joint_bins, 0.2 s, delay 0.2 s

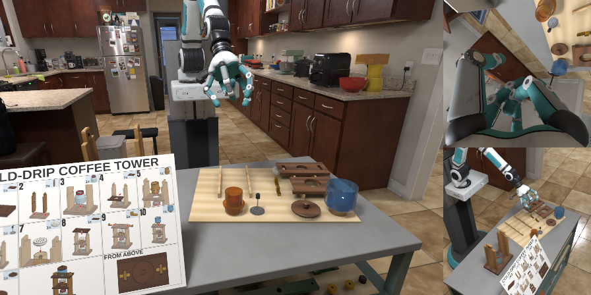R joints -5 14 115 -2 11 -77, 680 49 358, 64 4 -77, 7 99 11, 74, tips 0 -45 147, -19 7 93, 26 36 147, -26 36 147, 10 3 128. Torso joints 776. Base. Camera 1380 -133 502, -91 19 -37, 21 98 -2

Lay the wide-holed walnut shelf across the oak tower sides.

114 142 121 126 125 101 119 128 128 128 128 128 128 128 128 128 128 128 128 128 128 128 128 128 128 128
